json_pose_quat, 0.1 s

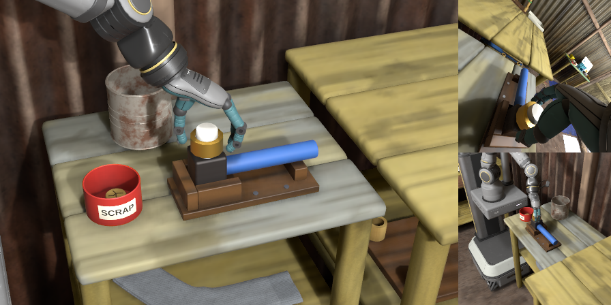R 471 60 99, -1 0 -100, 87 -49 -1, 56, tips 12 5 104, 20 73 105, 6 73 106. Base. Camera 214 -709 666, 29 76 -59, 94 -35 1
{"arm": {"position": [0.471, 0.060, 0.099], "rotation": [0.004, -0.862, -0.507, 0.005], "gripper": 0.056, "thumb": [0.012, 0.005, 0.104], "index": [0.020, 0.073, 0.105], "middle": [0.006, 0.073, 0.106]}, "base": [0.000, 0.000, 0.000]}

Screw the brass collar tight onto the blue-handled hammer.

{"arm": {"position": [0.470, 0.060, 0.100], "rotation": [0.002, -0.732, -0.681, 0.002], "gripper": 0.055, "thumb": [0.012, 0.004, 0.104], "middle": [0.005, 0.074, 0.106]}}
